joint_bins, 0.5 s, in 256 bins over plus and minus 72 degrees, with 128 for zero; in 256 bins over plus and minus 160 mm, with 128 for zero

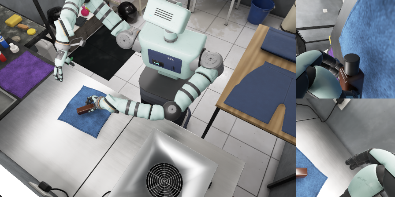R joints 36 130 -11 116 133 -66 46, 421 -371 263, 0 0 -100, 100 0 0, 81, tips 13 -10 103, 18 89 104, 3 90 105. L joints 86 3 -65 67 102 -47 -69, 456 -285 44, 50 -50 -71, 71 70 0, 26, tips 13 -20 104, 17 -58 105, 3 -58 105. Torso joints 228. Base. Camera 838 258 1051, -48 -24 -85, -43 90 -1

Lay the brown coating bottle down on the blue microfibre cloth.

128 128 128 128 128 128 128 255 128 128 128 128 128 128 128 128 128 128 128 128 129 128 128 128 34 128 128 128 128 128 128 128 128 128 128 128 128 128
